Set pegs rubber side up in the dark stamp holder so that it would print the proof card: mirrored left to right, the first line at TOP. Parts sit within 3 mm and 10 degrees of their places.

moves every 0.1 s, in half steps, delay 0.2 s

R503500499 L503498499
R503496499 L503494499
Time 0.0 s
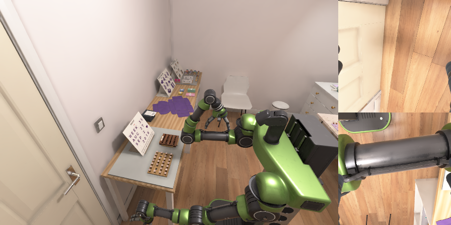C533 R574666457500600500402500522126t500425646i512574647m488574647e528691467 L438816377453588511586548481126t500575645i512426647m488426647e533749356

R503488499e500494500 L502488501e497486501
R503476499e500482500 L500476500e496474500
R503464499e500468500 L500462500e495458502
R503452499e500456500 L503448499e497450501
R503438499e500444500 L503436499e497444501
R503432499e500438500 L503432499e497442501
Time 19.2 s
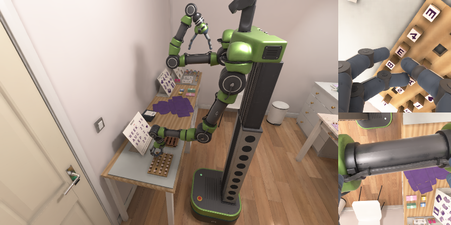C533 R553557547500600500402500522126t500425646i512574647m488574647e506582556 L463738463473595485594530519001t500516646i512485646m488511630e542659441

L500518500
L505518498
L505514498
hold
L502504501
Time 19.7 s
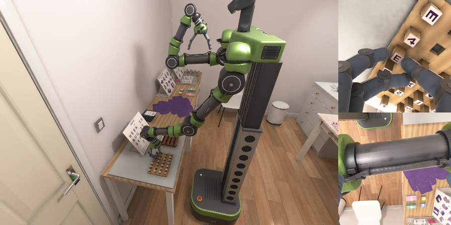C533 R552557547500600500402500522126t500425646i512574647m488574647e506581556 L463742463490597479597514518001t500516646i512485646m488511629e528652446

hold
hold
hold
hold
L504498497t500492497i500507497
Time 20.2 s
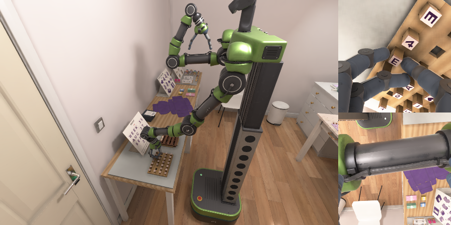C533 R552557547500600500402500522126t500425646i512574647m488574647e506582556 L463743463490597479597514518001t500516646i512485646m488511629e527652446

hold
Lt500492498i500507497
Lt500493498i500507497
hold
hold
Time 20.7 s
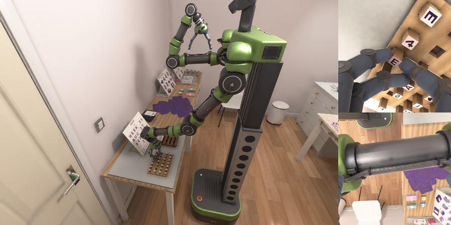C533 R552557547500600500402500522126t500425646i512574647m488574647e506582556 L463743463489597479597514518000t500513645i512489645m488510629e527652446

hold
Lt500493498
hold
hold
L503492499
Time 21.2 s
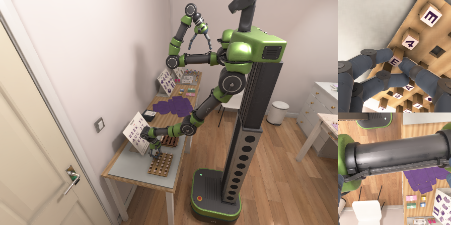C533 R552557547500600500402500522126t500425646i512574647m488574647e506582556 L463743463490597479597514518000t500513645i512489645m488510629e527652446

L503484499
L503470499
L503462499
L503456499502500505500
L506456501503502511500
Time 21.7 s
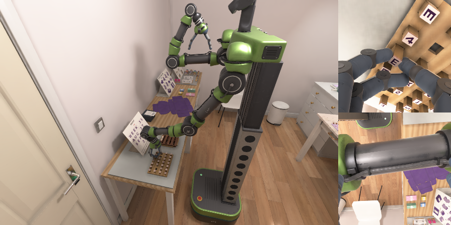C533 R552557547500600500402500522126t500425646i512574647m488574647e506582556 L463740463489597479597514518000t500513645i512489645m488510629e529653445

L512456511505510516500
L517458527506522519500
L526464554504542518500
L531472578502560517500
L535480596499572515500
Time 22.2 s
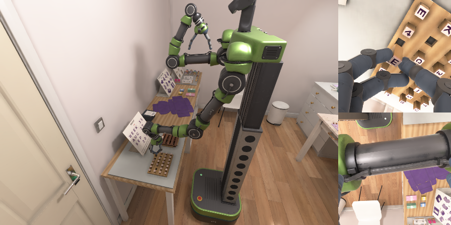C533 R552557547500600500402500522126t500425646i512574647m488574647e506582556 L465732466478596484597523509000t500513645i512489645m488510629e540658444

L536488603497578510500
L534492606494580503500
L533496608489580499500
L531498609488580493500
L530498611487580491500
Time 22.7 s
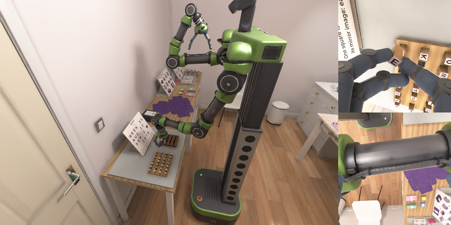C533 R552557547500600500402500522126t500425646i512574647m488574647e506582556 L470729486467594496587528460000t500513645i512489645m488510629e545659449

L529500613486580488500
L529502613486580488500
L531504612488580489500
L531506607491578491500
L526506591496566495500
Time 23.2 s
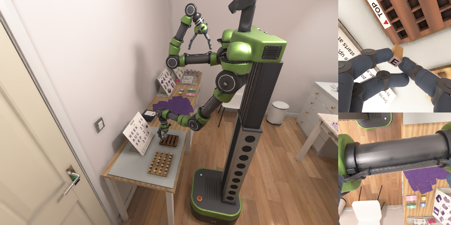C533 R552557547500600500402500522126t500425646i512574647m488574647e506582556 L476730511475597504550516415000t500513645i512489645m488510629e541654463

L521506568499552497500
L513504539500532500500
L509500518500516500500
hold
hold
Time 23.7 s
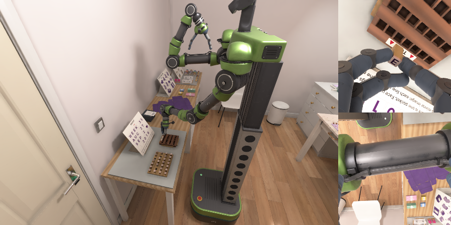C533 R553557547500600500402500522126t500425646i512574647m488574647e506582556 L479731522479597509525514404000t500513645i512489645m488510629e540650471

hold
hold
L503512499494498503500
L503524499490496506500
L504526500490496506500
L503522499
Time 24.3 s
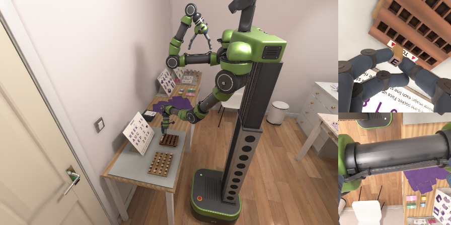C533 R552557547500600500402500522126t500425646i512574647m488574647e506582556 L479733523477597506525511404000t500513645i512489645m488510629e540648473

L504518497
L502520496
L502518496
L501516498
L501514498
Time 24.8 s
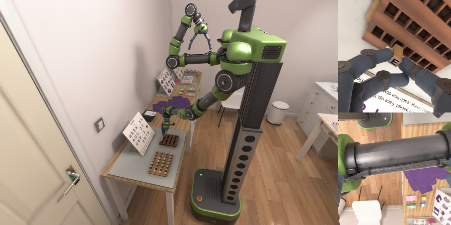C533 R552557547500600500402500522126t500425646i512574647m488574647e506582556 L479738523476597504526510404000t500513645i512489645m488510629e538646476

L502514496
L502514496
L504514497
L501510498
hold
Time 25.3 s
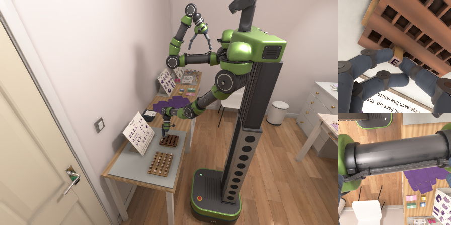C533 R552557547500600500402500522126t500425646i512574647m488574647e506582556 L479741523476597504526510404000t500513645i512490644m488510629e536643478

hold
hold
hold
hold
hold
hold
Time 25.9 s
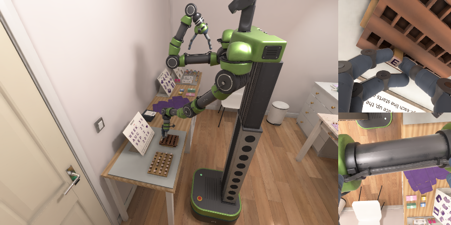C533 R552557547500600500402500522126t500425646i512574647m488574647e506582556 L479741523476597504526510404000t500513645i512490644m488510629e535643479

L502496496
hold
hold
L502498496
hold
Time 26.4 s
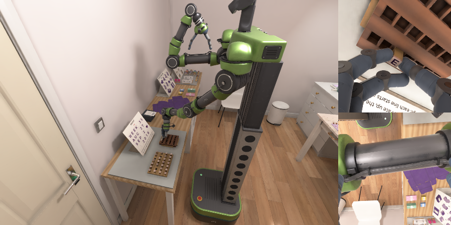C533 R552557547500600500402500522126t500425646i512574647m488574647e506582556 L479741523476597504526510404000t500513645i512490644m488510629e536643479

hold
L502498496
Lt500505500i500497500
Lt500504499
Li500497499
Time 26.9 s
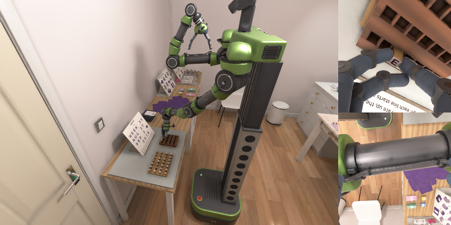C533 R552557547500600500402500522126t500425646i512574647m488574647e506582556 L479741523476597504526510404000t500515645i512489644m488511629e536643479

Lt500501500i500496500
Lt500500501i500497502
Lt500499501i500500501
Li500502501
Li500501501
hold
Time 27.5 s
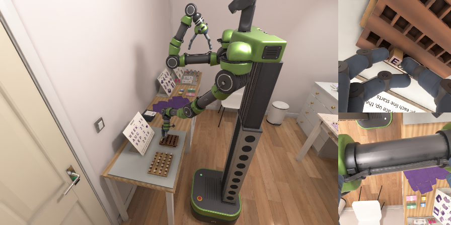C533 R552557547500600500402500522126t500425646i512574647m488574647e506582556 L479741523476597504526510404001t500516646i512486646m488512628e536643478

hold
L502490496
L502482496
L502472496
L503466495
L499468484498508499500
L496476464499520497500
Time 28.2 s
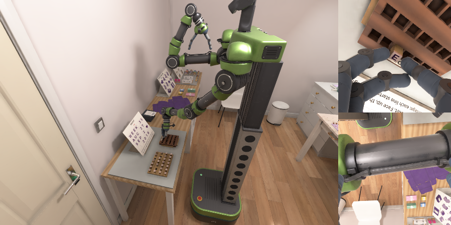C533 R552557547500600500402500522126t500425646i512574647m488574647e506582556 L479738523476597504526510404001t500516646i512485646m488512628e538645476

L487482434499540493500
L483488405500558491500
L481490386498570490500
L481494377496576491500
L481496374494576490500
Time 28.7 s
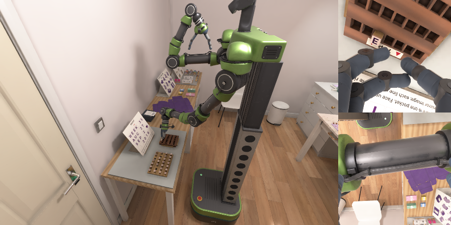C533 R552557547500600500402500522126t500425646i512574647m488574647e506582556 L477735511482598509500509400001t500516646i512485646m488512628e544655462

L480498376493578492500
L481498377493578492500
L480498379492578494500
L482498380490576493500
L480500379489576494500
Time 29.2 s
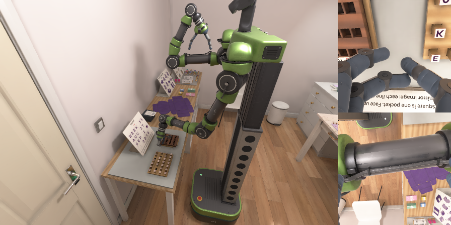C533 R552557547500600500402500522126t500425646i512574647m488574647e506582556 L473734487495599512450508414001t500516646i512485646m488512628e554662445

L483504378488578496500
L483508378488578496500
L485514379488578498500
L484518381487574500500
L487518400490562502500
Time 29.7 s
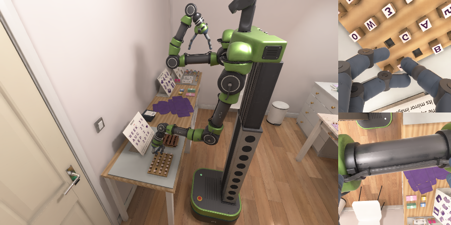C533 R552557547500600500402500522126t500425646i512574647m488574647e506582556 L470736463505600505414507450001t500516646i512485646m488512628e562664436

L491516423492548502500
L496510452495530502500
hold
hold
hold
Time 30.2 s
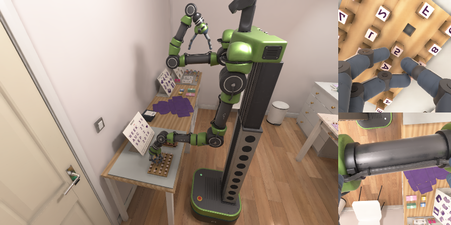C533 R552557547500600500402500522126t500425646i512574647m488574647e506582556 L468739448505600499402505479001t500516646i512485646m488512628e566665433

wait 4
L502500501
hold
hold
L502498501
hold
hold
L502510501
L502522501
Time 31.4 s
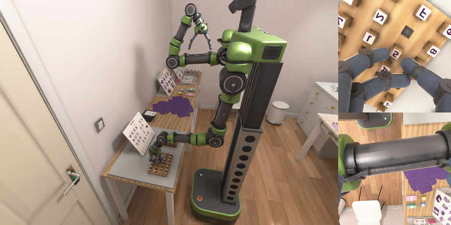C533 R552557547500600500402500522126t500425646i512574647m488574647e506582556 L468739448505600498402504480001t500516646i512485646m488512628e566665433

L502528501
L503524499
L503516499
hold
hold
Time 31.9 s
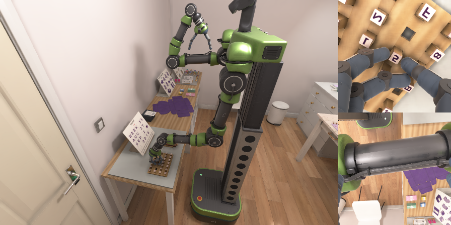C533 R552557547500600500402500522126t500425646i512574647m488574647e506582556 L468743448505600498402504480001t500516646i512485646m488512628e565665433

hold
hold
Lt500492498i500507498
hold
Lt500492497i500507497
Lt500491497i500507497
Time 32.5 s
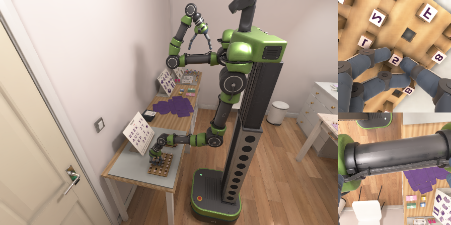C533 R552557547500600500402500522126t500425646i512574647m488574647e506582556 L468743448505600498402504480000t500513645i512489645m488511629e564665433

Lt500491496
hold
hold
hold
Lt500492497
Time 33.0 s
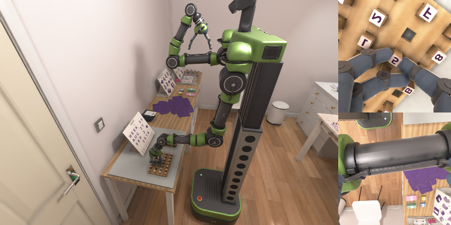C533 R552557547500600500402500522126t500425646i512574647m488574647e506582556 L468743448505600498402504480000t500512645i512489645m488510629e565665433

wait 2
L503492499
L503484499
L502472501
L502462501
L502456501
L502454501
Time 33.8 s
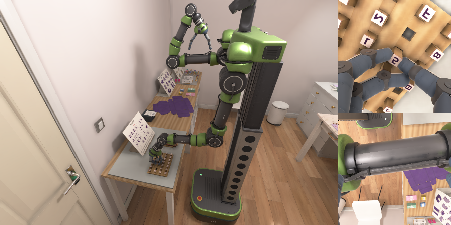C533 R552557547500600500402500522126t500425646i512574647m488574647e506582556 L468740448505600499402504480000t500512645i512489645m488510629e565665433

L502460510500492500500
L505468525500480500500
L507478551501460498500
L507484572500442500500
L509488586500430500500
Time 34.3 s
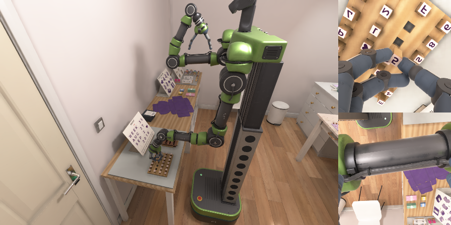C533 R552557547500600500402500522126t500425646i512574647m488574647e506582556 L469733451505600499404505471000t500512645i512489645m488510629e566665433

L510492592499424502500
L512496592500424500500
L512498592500424500500
L512498592500424500500
L512498592498422499500
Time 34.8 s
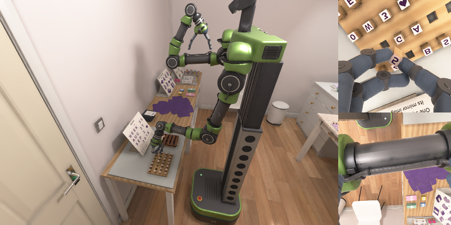C533 R552557547500600500402500522126t500425646i512574647m488574647e506582556 L470732469505600502429505430000t500512645i512489645m488510629e556663440

L512496592498422499500
L512498592500422500500
L513500591500424500500
L513502591500424500500
L515504592501424498500
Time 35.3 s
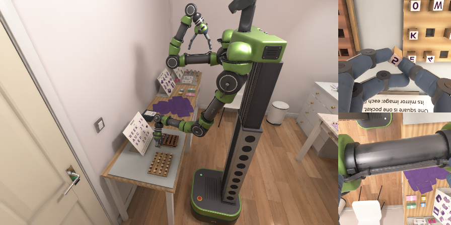C533 R552557547500600500402500522126t500425646i512574647m488574647e506582556 L472732489503600504479504402000t500512645i512489645m488510629e544658453

L515506587501426498500
L514506573501436498500
L512504554500452500500
L508502532500470500500
hold
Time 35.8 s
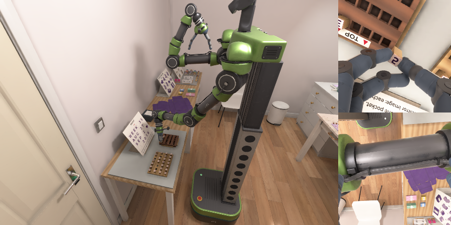C533 R552557547500600500402500522126t500425646i512574647m488574647e506582556 L474734505501600505523504403000t500512645i512489645m488510629e533648466

L503498504
hold
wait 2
L501506498
L501512498498500499500
L501518498
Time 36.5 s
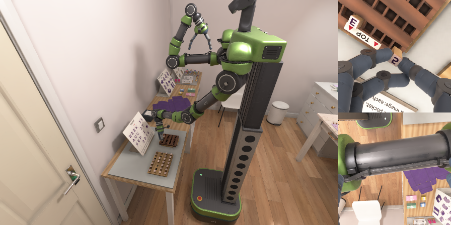C533 R552557547500600500402500522126t500425646i512574647m488574647e506582556 L475734506501600505527504404000t500512645i512489645m488510629e531647468

L503518499
L503518499
L504516497
L501514498
L501514498
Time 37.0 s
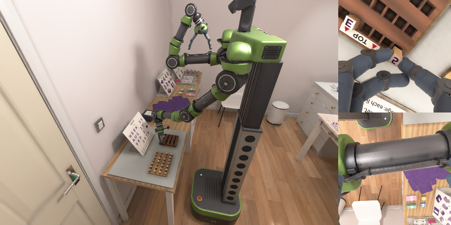C533 R552557547500600500402500522126t500425646i512574647m488574647e506582556 L475738506502600504527503404000t500512645i512489645m488510629e528644470

L501514498
L504514497
hold
L504504497
hold
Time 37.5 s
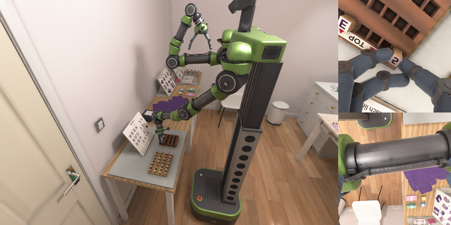C533 R552557547500600500402500522126t500425646i512574647m488574647e506582556 L474741506502600504527503404000t500512645i512489645m488510629e526641472

hold
hold
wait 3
L502496496
hold
hold
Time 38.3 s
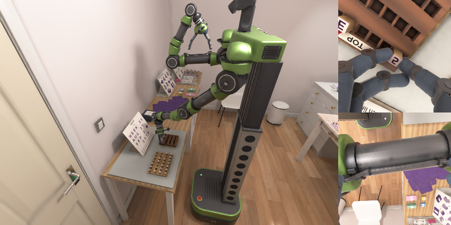C533 R552557547500600500402500522126t500425646i512574647m488574647e506582556 L475741506502600504527503404000t500512645i512489645m488510629e525641472

hold
Lt500502500i500496500
Lt500504500i500497499
Lt500505500i500497499
Lt500501500i500497500
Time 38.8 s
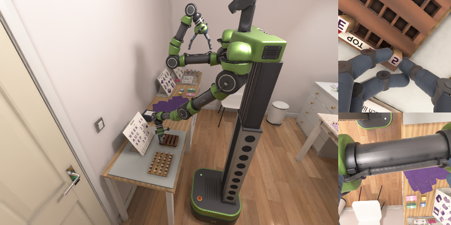C533 R552557547500600500402500522126t500425646i512574647m488574647e506582556 L474741506502600504527503404000t500514645i512487645m488511629e526641472

Lt500499500i500499501
Li500501501
hold
Li500501501
Li500500501
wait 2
L504490497
L504482497
L504472497
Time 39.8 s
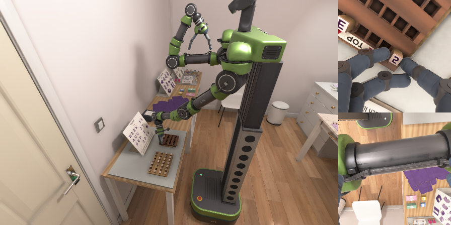C533 R552557547500600500402500522126t500425646i512574647m488574647e506582556 L474741506502600504527503404000t500516645i512486646m488512628e526641472

L504466493
L506468480501490503500
L509476462503478506500
L516482431510458512500
L522486403515440519500
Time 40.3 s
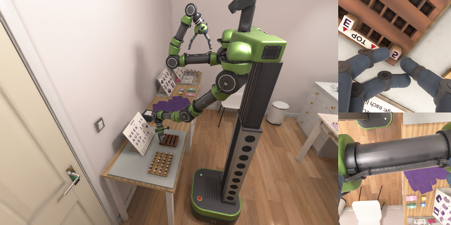C533 R552557547500600500402500522126t500425646i512574647m488574647e506582556 L475736505501600504529504404000t500516645i512486646m488512628e531647467

L529490382517428523500
L532494372518422525500
L532496372515420524500
L531498374512420520500
L529498377508420515500
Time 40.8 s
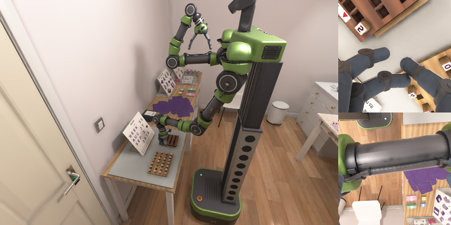C533 R553557547500600500402500522126t500425646i512574647m488574647e506582556 L479734483482598511567520429000t500516645i512486646m488512628e550661445

L528500379503420511500
L527504381500420509500
L527510381495420504500
L526516383493420501500
L526520387491422495500
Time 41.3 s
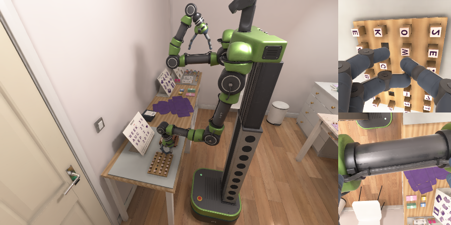C533 R552557547500600500402500522126t500425646i512574647m488574647e506582556 L484734462471596502591528469000t500516645i512486646m488512628e565665434

L521520405491434495500
L518516428494448494500
L510510456495468497500
hold
hold
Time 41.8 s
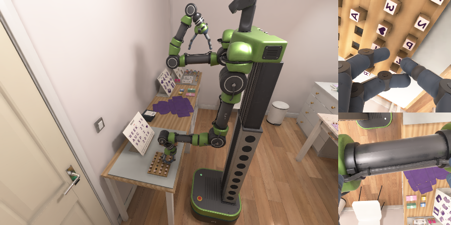C533 R552557547500600500402500522126t500425646i512574647m488574647e506582556 L488738442476596485596525512000t500516645i512486646m488512628e568665432

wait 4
L502500501
hold
hold
L502510501
L502520501
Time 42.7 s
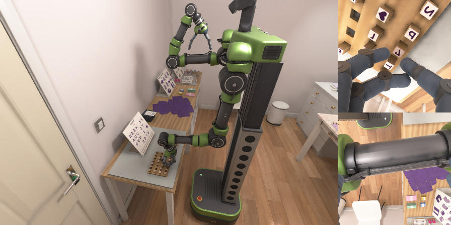C533 R552557547500600500402500522126t500425646i512574647m488574647e506582556 L489739440478596483595525516000t500516645i512486646m488512628e568665432

L500526500
L500526500
hold
L503510499
hold
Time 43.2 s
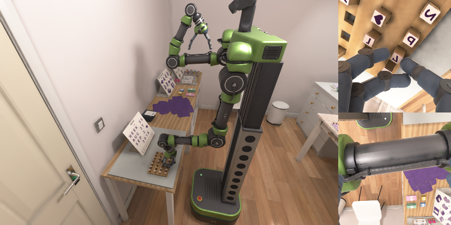C533 R552557547500600500402500522126t500425646i512574647m488574647e506582556 L488743441478596483595525516000t500516645i512486646m488512628e567665432

hold
hold
hold
hold
Lt500493498i500507497
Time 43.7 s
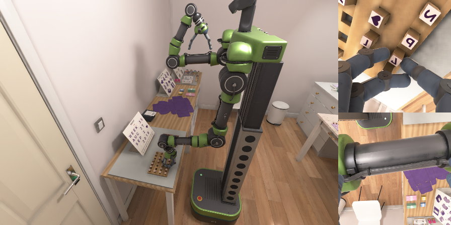C533 R552557547500600500402500522126t500425646i512574647m488574647e506582556 L488743440477596483595525516000t500516645i512486646m488512628e567665432

hold
Lt500493498i500507497
Lt500493498i500507497
Lt500493498
hold
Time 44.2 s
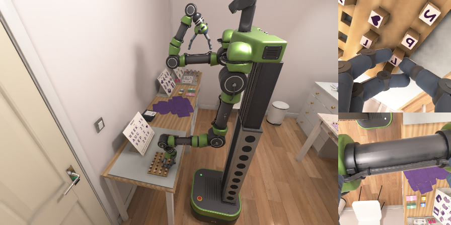C533 R552557547500600500402500522126t500425646i512574647m488574647e506582556 L488743440478596483595525516000t500513645i512489645m488511629e567665432

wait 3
L502492501
L502482501
L502470501
L501462498
L503458499500500504500
L504456500502502508500
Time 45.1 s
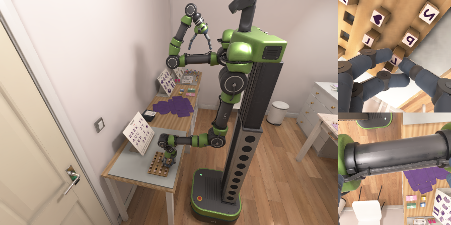C533 R552557547500600500402500522126t500425646i512574647m488574647e506582556 L488741441477596483595525516000t500513645i512489644m488511629e568665432

L506462514502510513500
L506470532501522512500
L503478563500542509500
L498484589499560506500
L497490609498574504500
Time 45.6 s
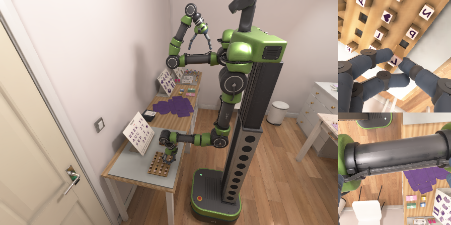C533 R552557547500600500402500522126t500425646i512574647m488574647e506582556 L489733443471594485595531510000t500513645i512489644m488511629e572665431

L495494620497578501500
L494496622496580498500
L494498623496580495500
L494498623495580493500
L493498625496582491500
